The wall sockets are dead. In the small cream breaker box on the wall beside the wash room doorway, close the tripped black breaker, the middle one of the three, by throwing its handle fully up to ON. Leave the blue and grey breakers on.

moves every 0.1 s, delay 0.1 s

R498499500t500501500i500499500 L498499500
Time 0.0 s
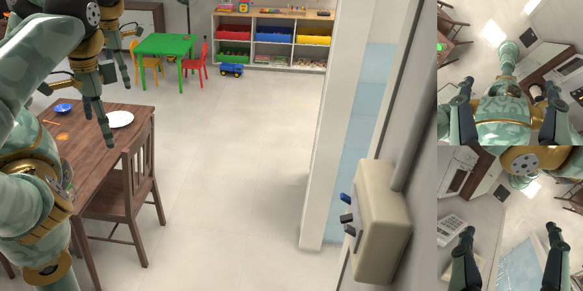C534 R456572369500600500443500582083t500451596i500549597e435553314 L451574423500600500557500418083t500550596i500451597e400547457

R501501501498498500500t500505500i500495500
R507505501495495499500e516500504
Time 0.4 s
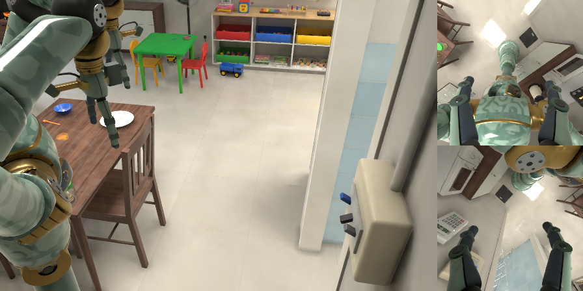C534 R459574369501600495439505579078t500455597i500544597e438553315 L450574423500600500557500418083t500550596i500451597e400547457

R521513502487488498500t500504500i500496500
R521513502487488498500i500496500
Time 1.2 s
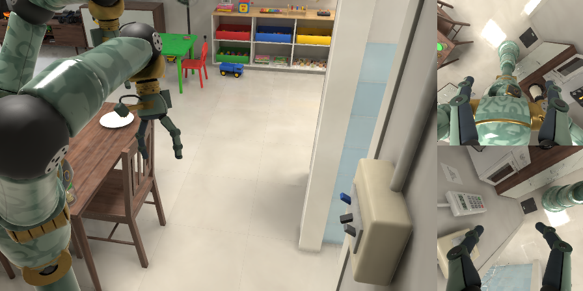C534 R480586370516589458417536544064t500460597i500536597e452550327 L451574423500600500557500418083t500550596i500451597e400547457

R521513501487488498500i500496500
R521513501486487497500i500496500
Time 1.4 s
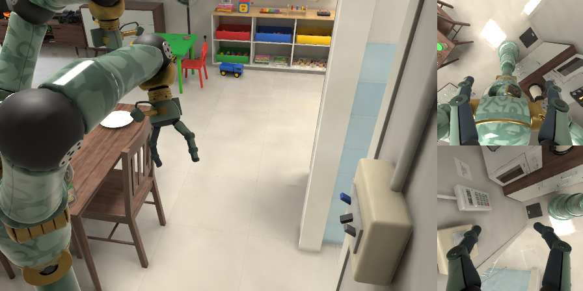C534 R485589370522584451414541532064t500458597i500533597e455550330 L451574423500600500557500418083t500550596i500451597e400547457

R521513501486487497500i500496500
R521513501487488498500i500496500
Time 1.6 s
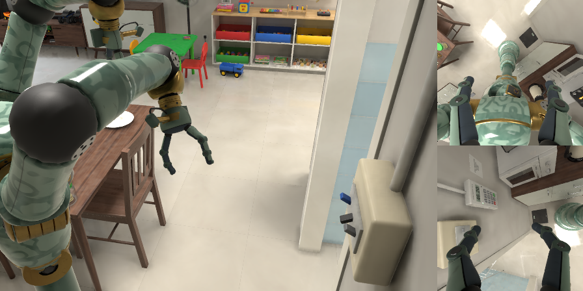C534 R490592370529578444413545518062t500458597i500531597e457550334 L451574423500600500557500418083t500550596i500451597e400547457

R521514501486488498500i500495500
R521514501486488498500e517507513
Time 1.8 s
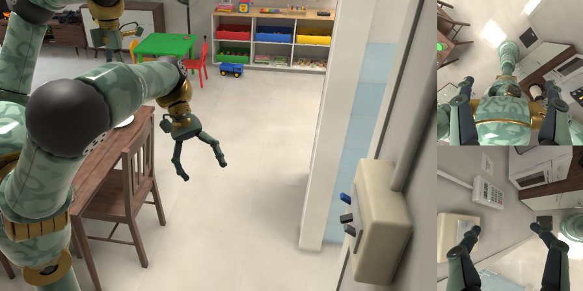C534 R496595370535572440412548506060t500458597i500529597e460550337 L451574423500600500557500418083t500550596i500451597e400547457

R521513500486488498500i500495500e522513508
R521513500487488498500i500495500e519512508
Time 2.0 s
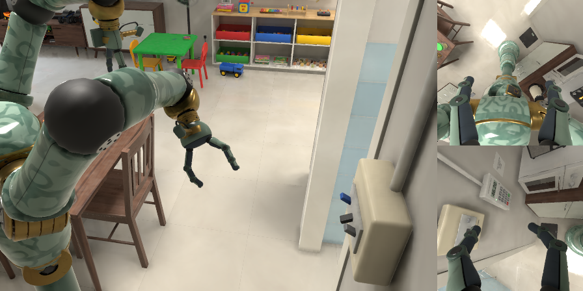C534 R501598371542564436413549492057t500458597i500527597e464551340 L450574423500600500557500418083t500550596i500451597e400547457

R520513500487488498500i500495500e514507512
R520513500486487497500i500495500e513508512
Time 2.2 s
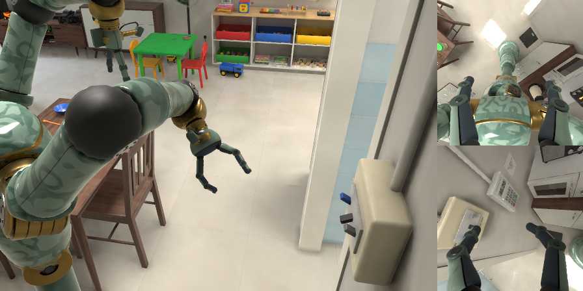C534 R506601371549557434415549480055t500458597i500524597e468554341 L451574423500600500557500418083t500550596i500451597e399547457

R520513501486487497500i500495500e517513508
R520514501486488498500i500495500e516513508
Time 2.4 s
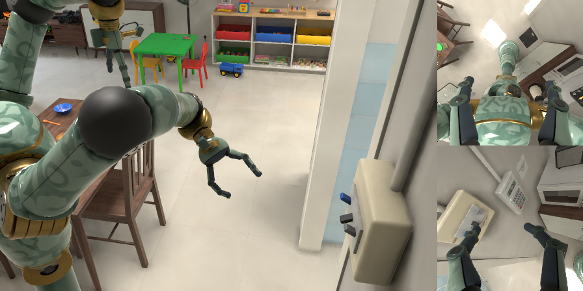C534 R511604371557549433419548466052t500458597i500521597e470555344 L451574423500600500557500418083t500550596i500451597e399547457

R521513500486488498500i500494500e515514507
R521513500486488498500i500494500e514515505
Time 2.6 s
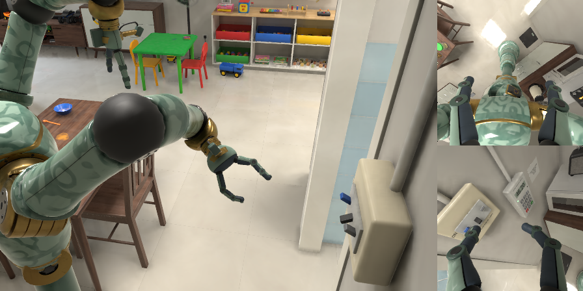C534 R516607371563541434423544454050t500458597i500518597e474558345 L451574423500600500557500418083t500550596i500451597e399547457

R521513499487488498500i500494500e512513506
R520513500487488498500i500494500e512515503
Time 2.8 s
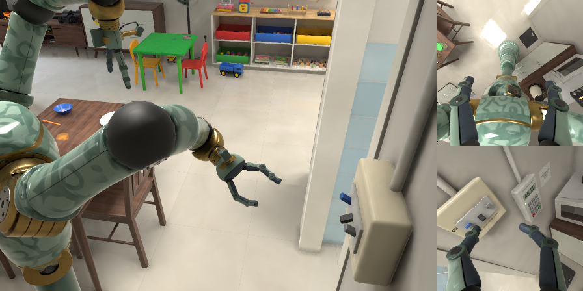C534 R522610371570533436429540442046t500458597i500515597e477562346 L451574423500600500557500418083t500550596i500451597e399547457

R520513500486488497500i500494500e513517502
R521513500486488497500i500494500e513519501
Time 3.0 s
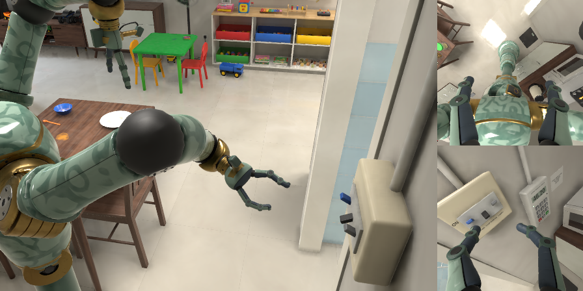C534 R527613371576525440435535432043t500458597i500512597e479565347 L451574423500600500557500418083t500550596i500451597e399547457

R521513500486487498500t500512500i500492497e511517501
R520513499486487498500t500526498i500478487
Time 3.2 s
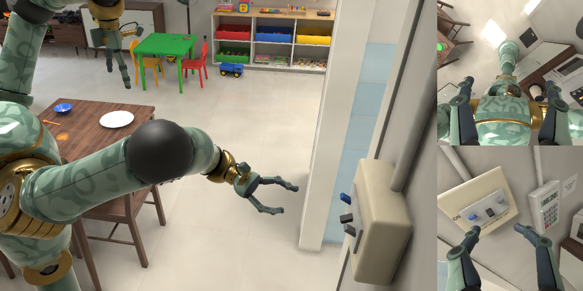C534 R532616371582517445442528423040t500458597i500509597e482569347 L451574423500600500557500418083t500550596i500451597e399547457

R520512500486488498500t500510500i500499500
R520512500486488498500t500504499
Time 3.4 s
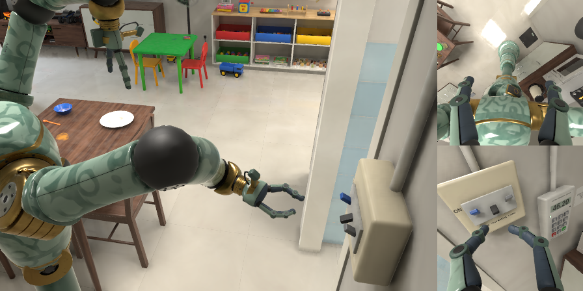C534 R537619371587511452451520415013t500474597i500498592e484571347 L451574423500600500557500418083t500550596i500451597e399547457

R517511500488489498500t500505500e507514501
R512508500491492498500t500505500e506514497
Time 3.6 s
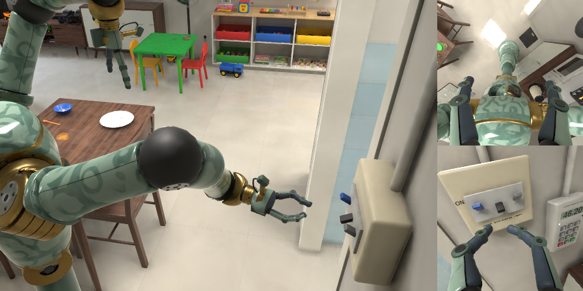C534 R542622371591505459459512410019t500473596i500503595e485573349 L451574423500600500557500418083t500550596i500451597e399547457

R507504499495495499500t500505500
Rt500505500
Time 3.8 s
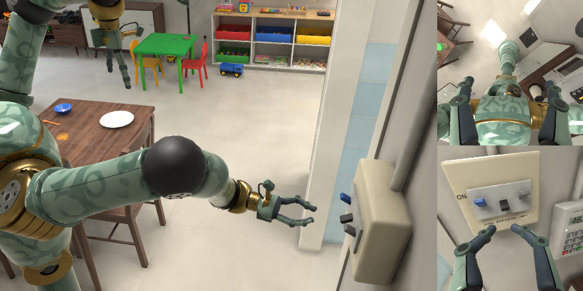C534 R545624371593501464464507407016t500478597i500506597e486576348 L451574423500600500557500418083t500550596i500451597e399547457

Rt500505500
Rt500505500
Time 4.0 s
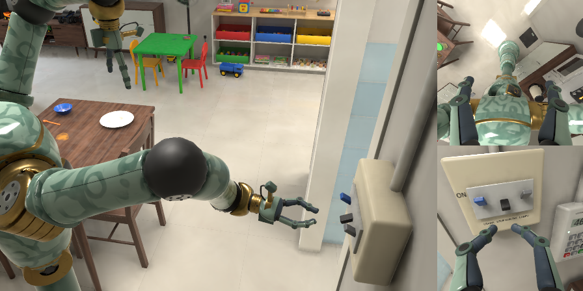C534 R545624371594501465465506407015t500480597i500506597e486576348 L451574422500600500557500418083t500550596i500451597e399547457

Rt500505500
Rt500505500
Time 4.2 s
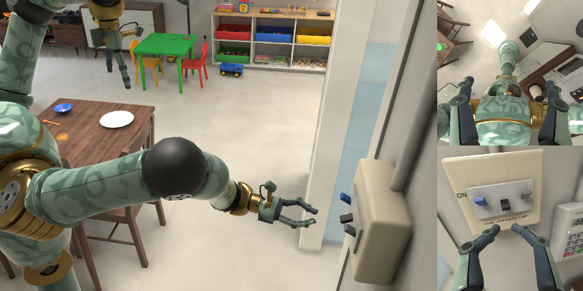C534 R545624371594501465465506407012t500483597i500506597e486576348 L450574423500600500557500418083t500550596i500451597e399547457

Rt500505500
R496498500t500505500
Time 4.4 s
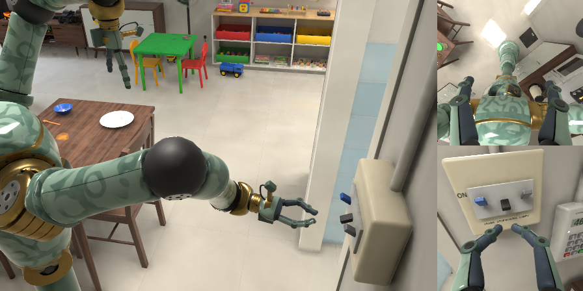C534 R545624371594501465465506407009t500486597i500506597e486576348 L451574423500600500557500418083t500550596i500451597e399547457

Rt500505500
Rt500504498i500494497
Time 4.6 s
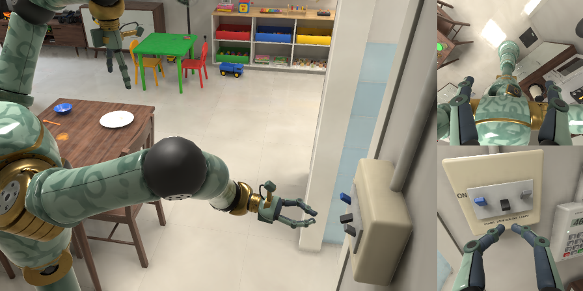C534 R545623371594501465465507407006t500489597i500506597e486576348 L451574423500600500557500418083t500550596i500451597e399547457

Rt500515492i500479487
Rt500502500i500501500
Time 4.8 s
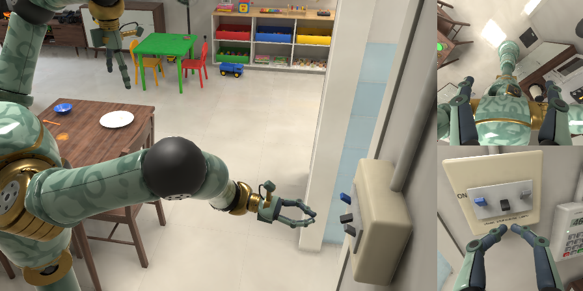C534 R544623371594501465465507407001t500492596i500504596e486576348 L451574423500600500557500418083t500550596i500451597e399547457

R501499500t500506498i500493497
R515502495t500501500i500499500
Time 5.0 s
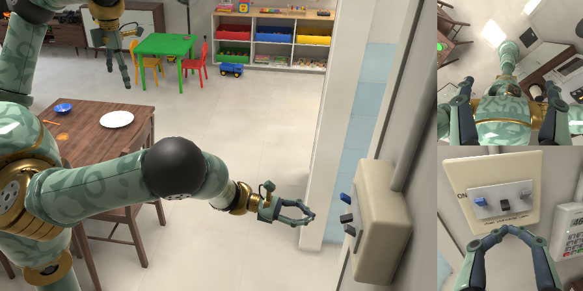C534 R545623371593501465465507407000t500494595i500502595e486576348 L451574423500600500557500418083t500550596i500451597e399547457

R528505491t500499501i500504502
R527505492t500499501
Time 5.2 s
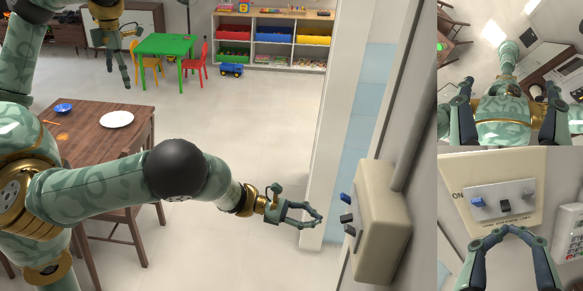C534 R549624370593501464465507407000t500494595i500502595e487577348 L450574423500600500557500418083t500550596i500451597e399547457

R518502495
R510498497
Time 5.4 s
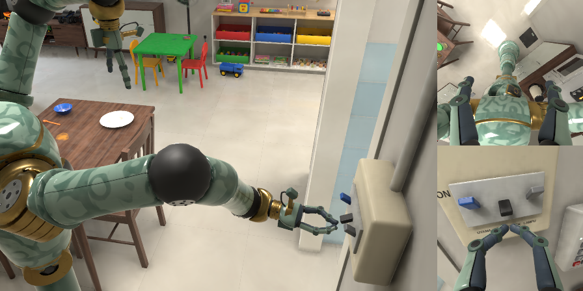C534 R556626368593501464464506407001t500493596i500505597e488579349 L451574423500600500557500418083t500550596i500451597e399547457

R506495499
R501493500
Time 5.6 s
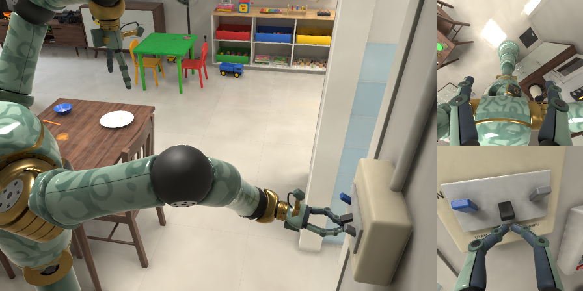C534 R558625368593501465465507407002t500493596i500506597e488580349 L451574423500600500557500418083t500550596i500451597e399547457

R498491500
R496490500
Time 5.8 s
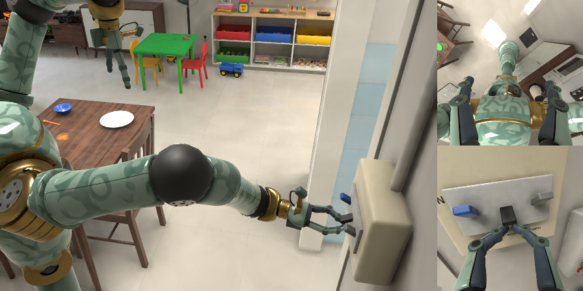C534 R558624368594501465465507407002t500493596i500506597e488580349 L450574423500600500557500418083t500550596i500451597e399547457

R494490501
R494489501500500499500
